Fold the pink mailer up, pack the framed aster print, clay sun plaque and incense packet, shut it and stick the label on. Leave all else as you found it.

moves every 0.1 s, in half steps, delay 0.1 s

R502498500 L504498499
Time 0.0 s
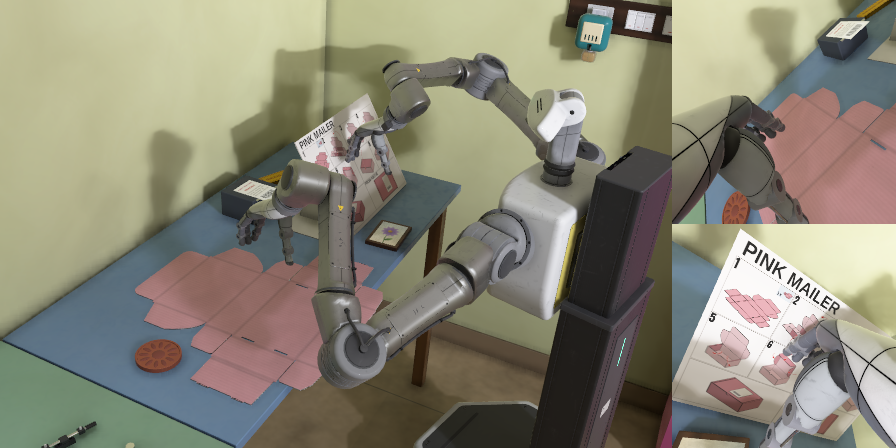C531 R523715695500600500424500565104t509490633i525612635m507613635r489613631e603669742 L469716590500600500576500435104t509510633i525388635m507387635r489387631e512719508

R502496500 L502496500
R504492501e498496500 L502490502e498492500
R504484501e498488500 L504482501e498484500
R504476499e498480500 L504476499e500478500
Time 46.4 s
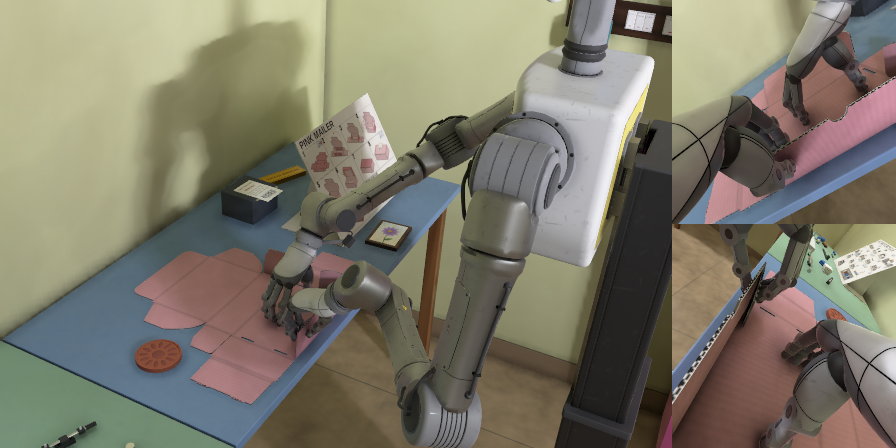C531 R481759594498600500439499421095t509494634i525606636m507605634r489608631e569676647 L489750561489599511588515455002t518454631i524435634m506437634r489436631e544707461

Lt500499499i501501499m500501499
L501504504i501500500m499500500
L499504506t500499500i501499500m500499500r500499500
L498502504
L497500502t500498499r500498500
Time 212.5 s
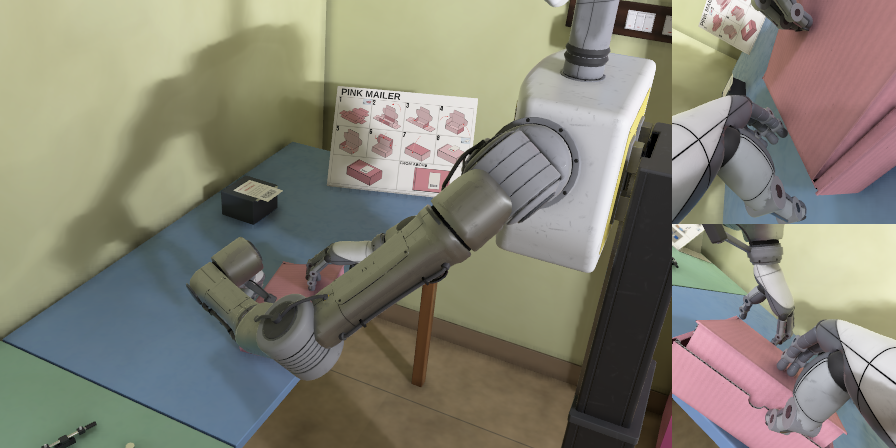C531 R500736581465594507408465519052t513516634i525584636m506586636r489580631e592689644 L452744573464593511467499406082t511498634i525400635m507400635r489400631e491678468

R507500496499500487500
R507500496497500488500i500501500
R507502496499500491500
R508512497500500500500i500499500m501496500
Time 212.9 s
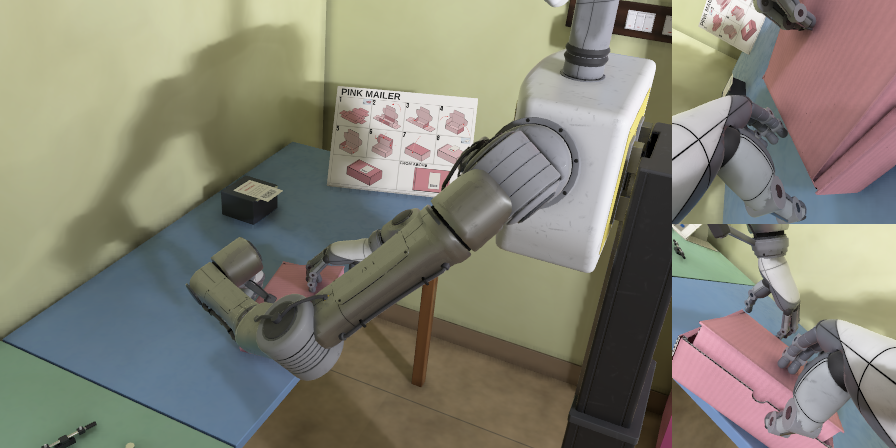C531 R501736580474596505406473519058t513514634i525588636m506589635r489583631e590688644 L452744573464593511467499406082t511498634i525400635m507400635r489400631e491678468

R508522497502500506500
R509526499501500509500m500495500
R508524497501500509500m500495500e511508495
R506522498503500508500
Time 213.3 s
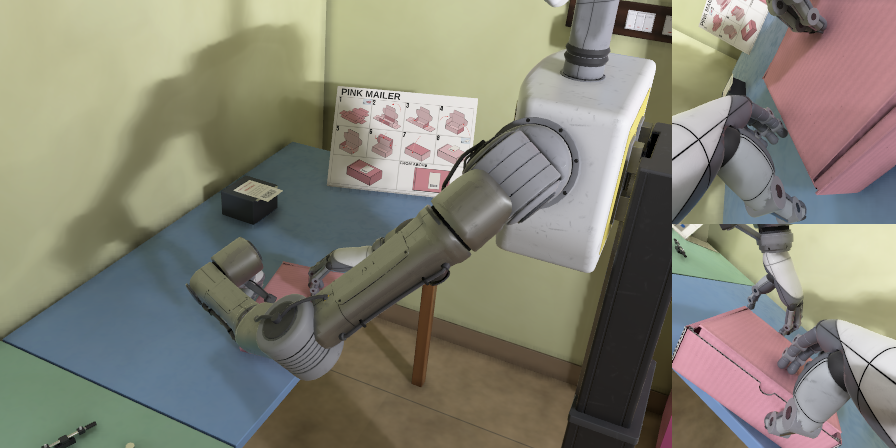C531 R502741579470595506407469519057t513514634i525587636m507588636r489583631e593690643 L452744573464593511467499406082t511498634i525400635m507400635r489400631e491678468

R504518500502500506500m500496500
R504516500502500506500
R503514498500500507500
R503510498499498503500m500496500
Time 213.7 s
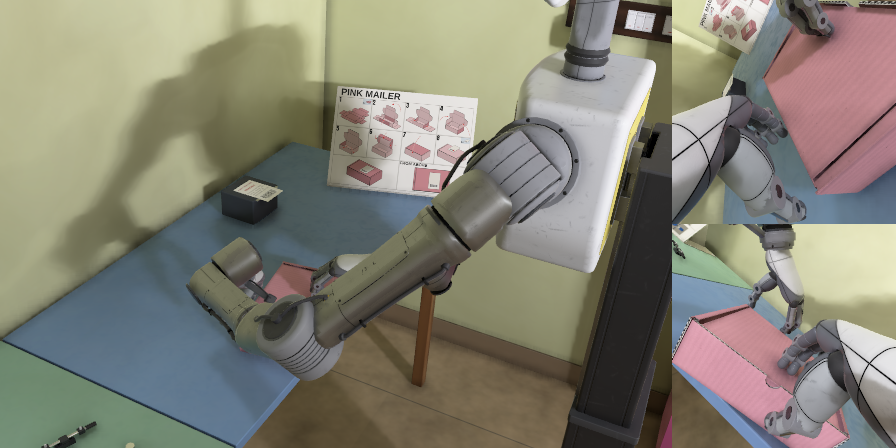C531 R503744579465593508409464518057t513514634i525587636m507587636r489583631e595691641 L452744573464593511467499406082t511498634i525400635m507400635r489400631e491678468

hold
R500508500m500495500
hold
R504502500m500495500 L500494500
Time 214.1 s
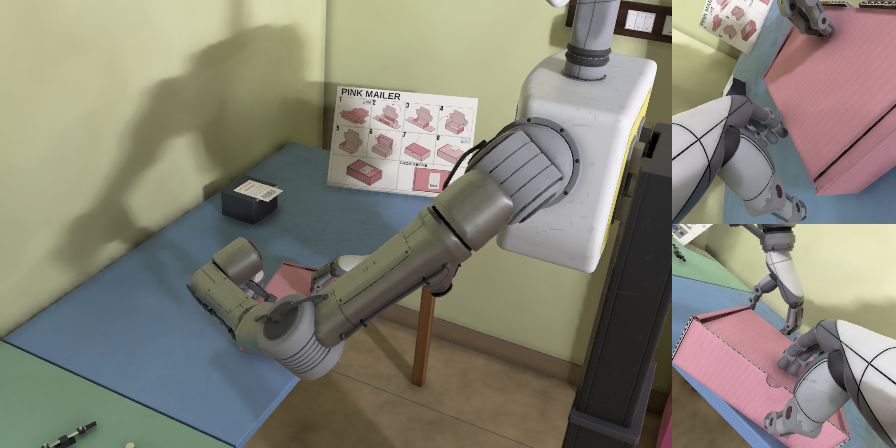C531 R503744579463593508409462518057t513514634i525587636m507587635r489583631e595692641 L452744573464593511467499406082t511498634i525400635m507400635r489400631e491678469

R511482498 L497478502
R512456500499502498500t500503500i500498500m500495500r500498500e496490512 L492462503
R507428510502506503500t501505500i500495500m500497500r500496500e492484517 L492456503
R501424528504508509500t501505500i500495500m500496500e498480523 L493452500t500497500i500503500m500503500r500503500
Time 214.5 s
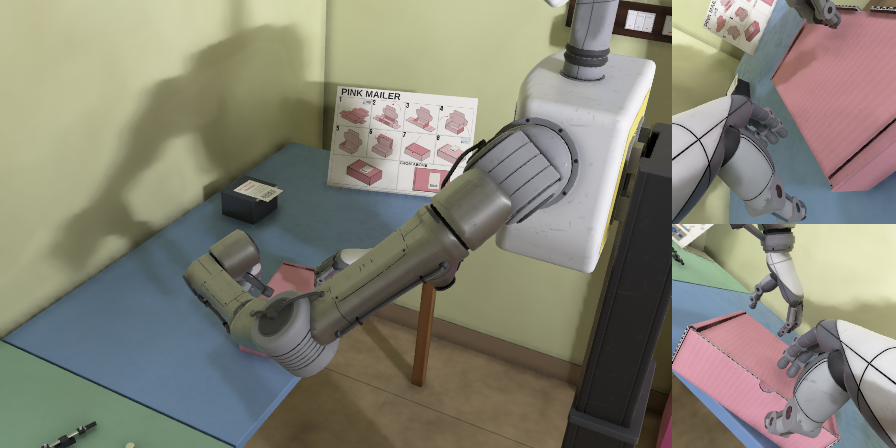C531 R504738580464593508409463519053t513515634i525586636m507583635r489582631e596691642 L450739574464593511467499406082t511498634i525400635m507400635r489400631e489676468

R496450560505510511500t501505500i500495500e513478532 L498432494498498497500t501495500i500506500m500505500r500505500
R492480586506512513500t501504500i500496500e525474539 L507422481495498492500t501495500i500506500m500505500r500506500
R492496598507512515500t500501500i500499500e529474538 L517444453489496486500t501495500i500506500m500505500r500505500
R492500598507512515500t500508499i500495499m500497499e530474535 L524470427486492483500t501495500i500506500m500505500r500505500
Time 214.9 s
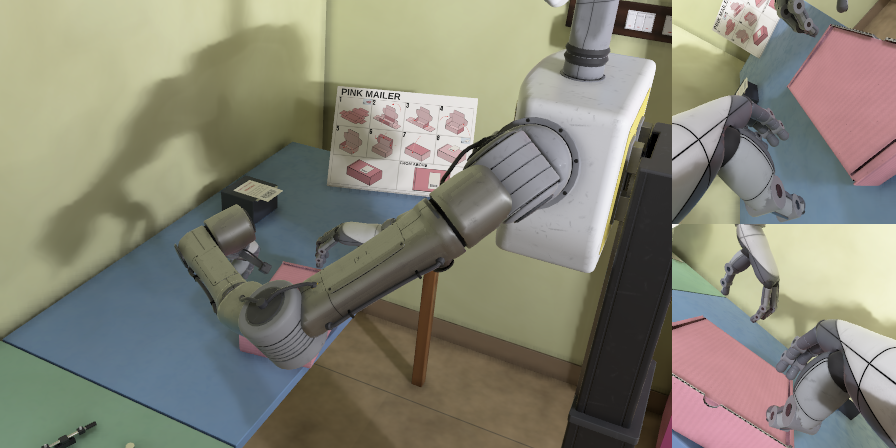C531 R502729594457589514414455524042t514521634i525580636m507579635r489579631e599686649 L450726571468594508468498405072t511493634i525406635m507405635r489405631e485670465

R491500596507512515500t500501500i500499500m500499500e528476532 L530488414484492479500t501495500i500506500m500505500r500505500
R491500596507512515500i500501500m500501500r500501500e525476527 L530496409484492479500t501495500i500506500m500505500r500505500
R493502595506512513500i500502500r500501500e522478524 L530500409484492479500t501495500i500505500m500505500r500505500
R492500598506512513500t500499500r499500500e519478521 L531500411483492478500t501496500i500505500m500505500r500505500
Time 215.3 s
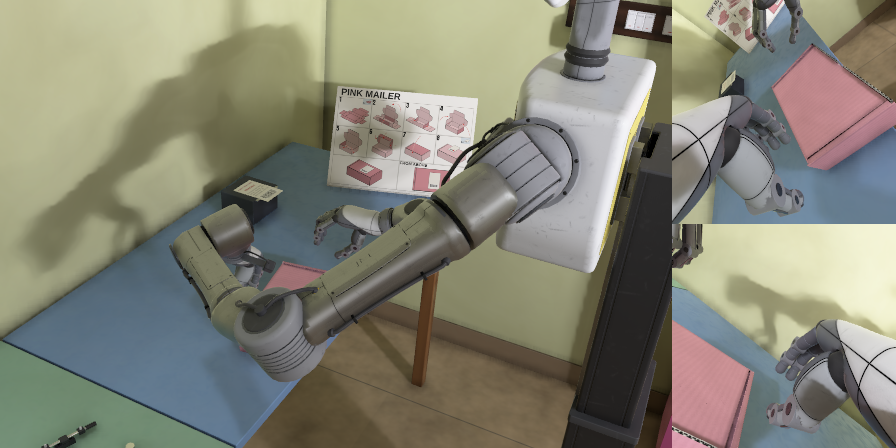C531 R500729616450583523422445529040t514523634i525579635m507578635r489580631e605681657 L457723552481598496473491404059t512487634i525414635m507411635r489411631e485664453

R492502598507512515500r500499500e516480518 L531500411483492478500t501496500i500505500m500505500r500505500
R492502598507514515500e511484514 L525500422487492480500t501496500i500505500m500505500r500505500
R493502595507514515500e508486512 L516500454492496488500t501496500i500505500m500505500r500505500
R491500596507512515500e505488511 Lt501496500i500504500m500505500r500505500
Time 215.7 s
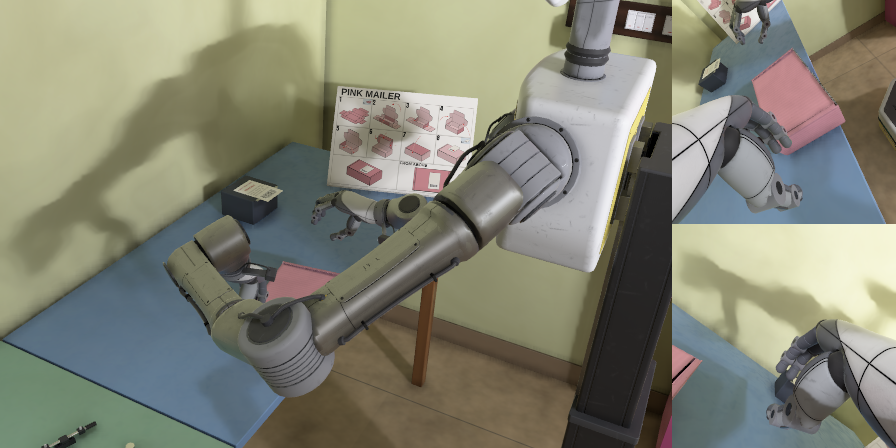C531 R497729638444577532431436533041t514522634i525579635m507579635r489579631e609676661 L463723534495599486477485404047t513482634i525420635m507418635r489418631e488660441

R491500596506512513500e501490509 Li500504500m500505500r500505500
R492500598506512513500e497492507 Lt501497500i500504500m500505500r500505500
R492500598506512513500e493492504 Lt500497500i500504500m500505500r500505500
R491500596506512513500e488496503 Lt501497500i500504500m500505500r500505500
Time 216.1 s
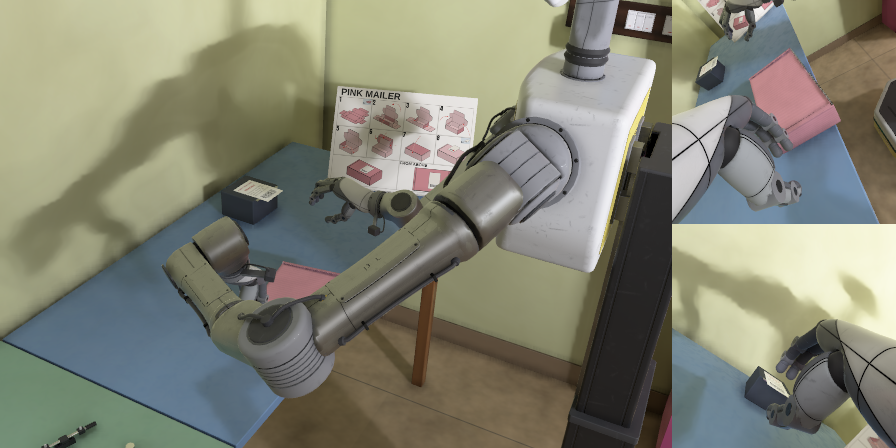C531 R494729660440569540441428536041t514522634i525579635m507579635r489579631e610674663 L463723534496599485477485404037t514478634i525425635m507424635r489424631e488660440

R490500595507512515500e483498499 Lt501497500i500504500m500505500r500505500
R493500581506512513500e482500498 Lt501497500i500504500m500505500r500505500
R497498547 Lt501496501i500504500m500505500r500505500
Li500504500m500505500r500505500
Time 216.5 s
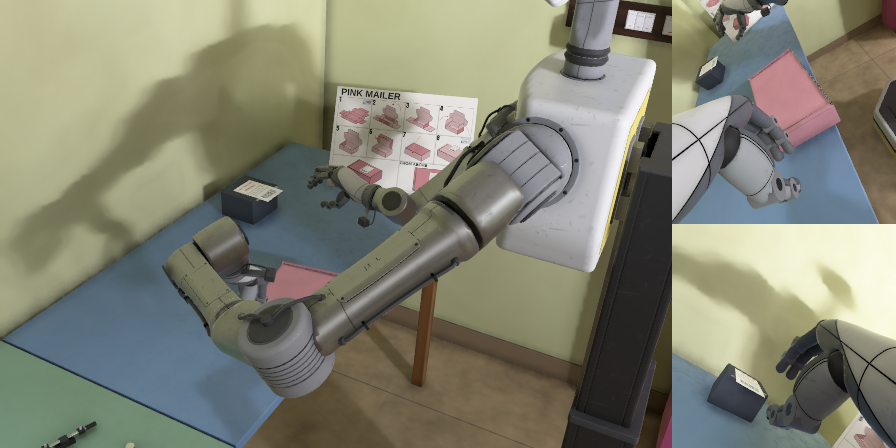C531 R492730679437562548451421538041t514522634i525579635m507579635r489579631e608673664 L463724534496599485477485404028t514475634i525430635m507431635r489431631e488660440

L503498498t501496500i500504500m500505500r500505500
Lt501494500i500504500m500505500r500505500
Lt501494500i500505500m500505500r500505500
Lt501495500i500505500m500505500r500505500
